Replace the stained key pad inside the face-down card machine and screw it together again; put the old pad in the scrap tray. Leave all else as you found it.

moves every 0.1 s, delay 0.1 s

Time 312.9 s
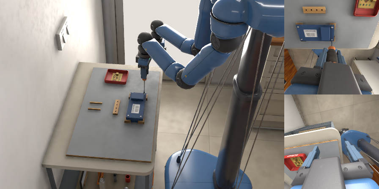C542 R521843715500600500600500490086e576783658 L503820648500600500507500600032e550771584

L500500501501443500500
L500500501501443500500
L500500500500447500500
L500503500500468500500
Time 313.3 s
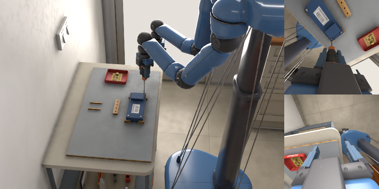C542 R521843715500600500600500490086e576783658 L503820648500600500429500571032e550771584

L500506500500489500500
L500504500
hold
hold
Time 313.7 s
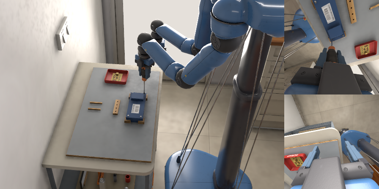C542 R521843715500600500600500490086e576783658 L503821648500600500423500563032e550771584

L500503500500524500500
L500503499500547500500
L500503499500554500500
L500503499500555500500
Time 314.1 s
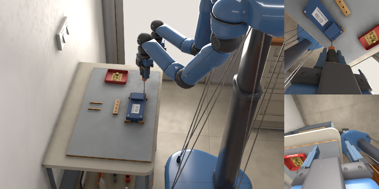C542 R521843715500600500600500490086e576783658 L503821648500600500467500594032e550771584

L500503499500555500500
L500503499500555500500
L500503499500555500500
L500503499501555500500
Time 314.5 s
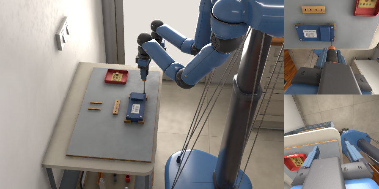C542 R521843715500600500600500490086e576783658 L503821648500600500556500583032e550771584

L499503499501556500500
L499503499500556500500
L499503499500555500500
L499503500500555500500
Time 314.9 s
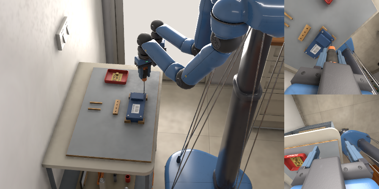C542 R521843715500600500600500490086e576783658 L503821647500600500599500514032e550771584

L499503500500556500500
L499503500500556500500
L499503500501555500500
L500503500501555500500
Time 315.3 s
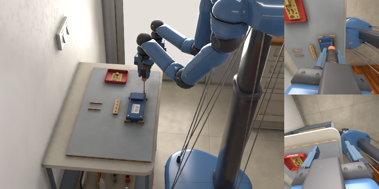C542 R521843715500600500600500490086e576783658 L502821648500600500583500444032e550771584

L500503500500555500500
L500502501500551500500
L500499500500533500500
L500495500500508500500
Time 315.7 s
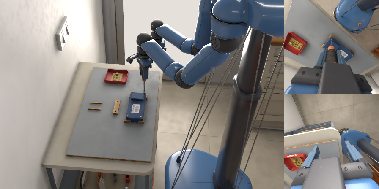C542 R521843715500600500600500490086e576783658 L502821648500600500529500404032e550771584

L500495500500479500500
L501497499500455500500
L501499498500445500500
L501499499500444500500
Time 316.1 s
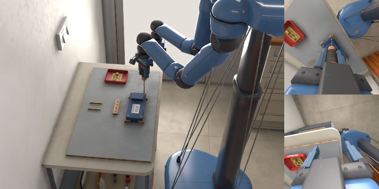C542 R521843715500600500600500490086e576783658 L502820647500600500576500435032e550771584

L501500500500444500500
L501500500500444500500
L501500499500443500500
L501499500500443500500
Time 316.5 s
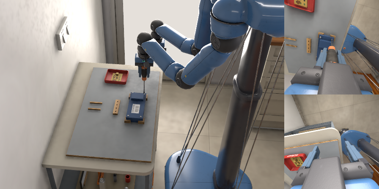C542 R521843716500600500600500490086e576783658 L503820647500600500599500515032e550771583

L501499500500444500500
L501500500500444500500
L501500500500444500500
L501500501500443500500
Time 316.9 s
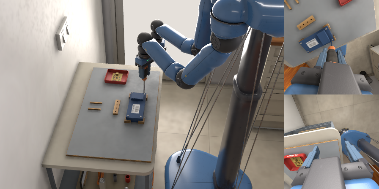C542 R521843715500600500600500490086e576783658 L503820647500600500552500585032e550771584

L501499501500443500500
L500499501501444500500
L500499501501444500500
L500500501500444500500
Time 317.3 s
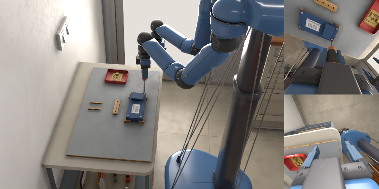C542 R521843715500600500600500490086e576783658 L503820648500600500469500595032e550771584

L500500501500443500500
L500499501500443500500
L499499500500443500500
L499499500500443500500
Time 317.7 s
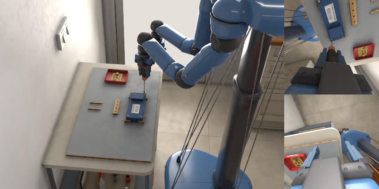C542 R521843715500600500600500490086e576783658 L503820648500600500407500537032e550771584

L499499500500444500500
L499500500500448500500
L500504500500467500500
L500506500
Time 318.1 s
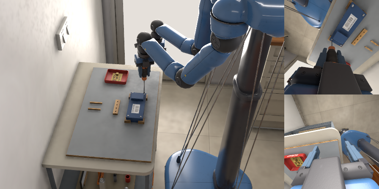C542 R521843715500600500600500490086e576783658 L503821648500600500406500466032e550771584

L500504500
hold
hold
L501503500500519500500
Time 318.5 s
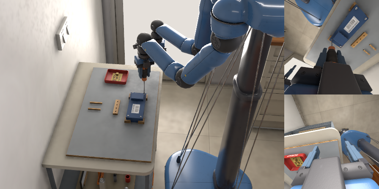C542 R521843715500600500600500490086e576783658 L503821648500600500405500470032e550771584

L501504500500539500500
L501504499500546500500
L501504499500547500500
L501504499500547500500
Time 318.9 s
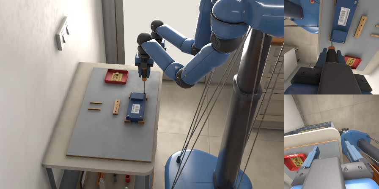C542 R521843715500600500600500490086e576783658 L503821648500600500404500528032e550771584

L501504499500547500500
L501504499500548500500
L500504499500545500500
L500504499500529500500
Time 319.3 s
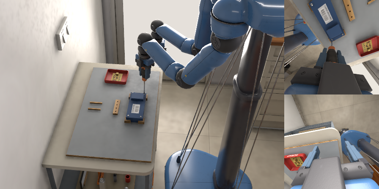C542 R521843715500600500600500490086e576783658 L503821648500600500442500581032e550771584

L500504499500512500500
hold
hold
L500503500500498500500
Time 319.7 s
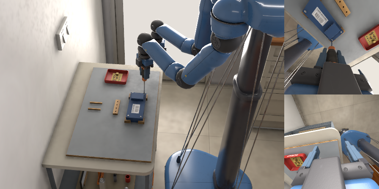C542 R521843715500600500600500490086e576783658 L503821648500600500448500586032e550771584

L501501500500494500500
L501497500500495500500
L500491500500496500500
L497485500500485500500
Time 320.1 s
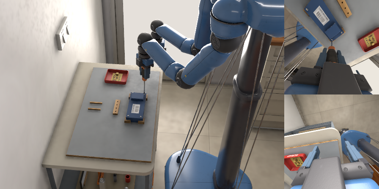C542 R521843716500600500600500490086e576783658 L503819648500600500439500579032e550771584

L494483500500472500500
L488488500500466500500
L483495501500464500500
L480500501500463500500
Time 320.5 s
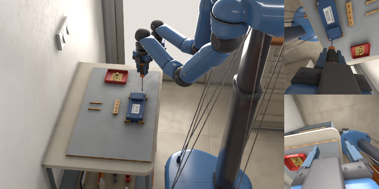C542 R521843715500600500600500490086e576783658 L498815648500600500410500545032e547769586

L478500501500463500500
L479501500500464500500
L482501500500464501500
L487501500500464501500
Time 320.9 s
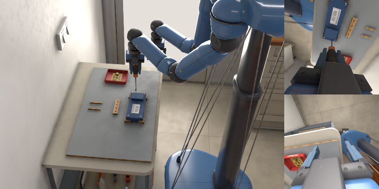C542 R521843716500600500600500490086e576783658 L489815649500600500401500489032e541765589

L492501500500468500500
L496501500500481500500
hold
L500499500500499500500
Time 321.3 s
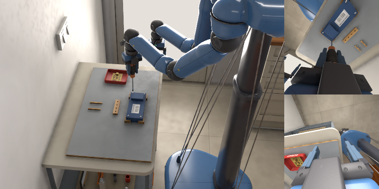C542 R521843715500600500600500490086e576783658 L487816649500600500409500459032e540764589

hold
hold
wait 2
L499506502500499500500
L499512504500498500500
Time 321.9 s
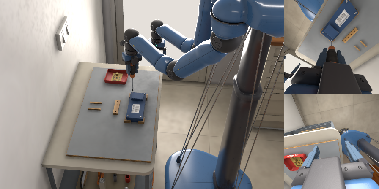C542 R521843715500600500600500490086e576783658 L487818649501600500409500458032e539764590

L499512503
L500508501500502501500
L501504500500515500500
L501503500500528500500
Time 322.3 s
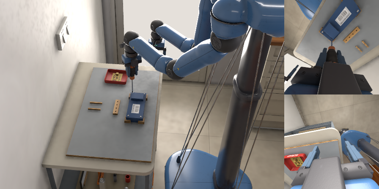C542 R521843715500600500600500490086e576783658 L486820650500600500406500467032e539763590

L501503500500534500500
L501503499500537500500
L501503499500545500500
L501503499500553500500
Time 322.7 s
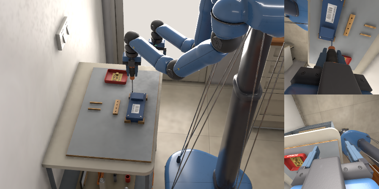C542 R521843715500600500600500490086e576783658 L487820650500600500406500535032e539763590

L501503499500557500500
L501503499500558500500
L501503499500558500500
L500503499500558500500
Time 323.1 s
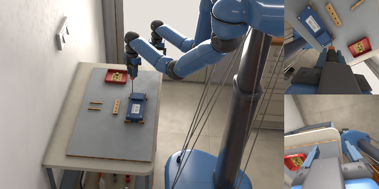C542 R521843715500600500600500490086e576783658 L487820650500600500467500594032e540764590

L500503498500558500500
L500503498500558500500
L500503499500558500500
L499503499500558500500
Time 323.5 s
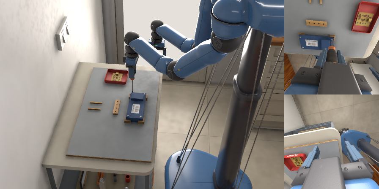C542 R521843715500600500600500490086e576783658 L487820649500600500551500586032e540764589

L499503499500558500500
L499503499500558500500
L499503499500558500500
L499503499500558500500
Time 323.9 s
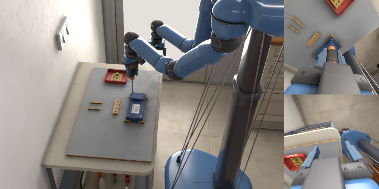C542 R521843715500600500600500490086e576783658 L487820649500600500597500526032e539764590

L499503500500558500500
L499503500500558500500
L500503500501557500500
L500503500501557500500
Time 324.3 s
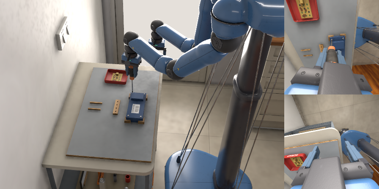C542 R521843715500600500600500490086e576783658 L486820649500600500582500442032e539763590

L500503500500558500500
L500503501500558500500
L500503501500558500500
L500503501501558500500
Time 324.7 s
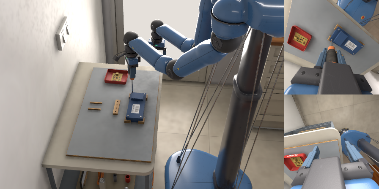C542 R521843715500600500600500490086e576783658 L486820650500600499508499400032e539763590

L501503500501558500500
L501502500501554500500
L501499500500534500500
L500495500500508500500
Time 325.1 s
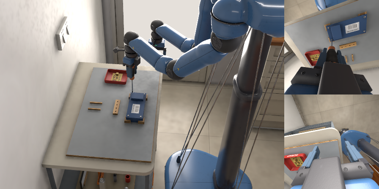C542 R521843715500600500600500490086e576783658 L486820650500600500440500420032e539763590

L500495500500478500500
L500497499500455500500
L500499499500446500500
L500500499500444500500
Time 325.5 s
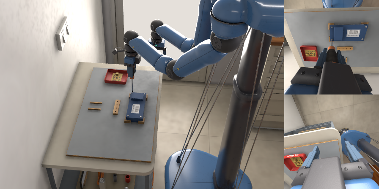C542 R521843715500600500600500490086e576783658 L486819650500600500491500400032e539763590

L500500499500443500500
L500500499500443500500
L501499499500444500500
L501499499500444500500
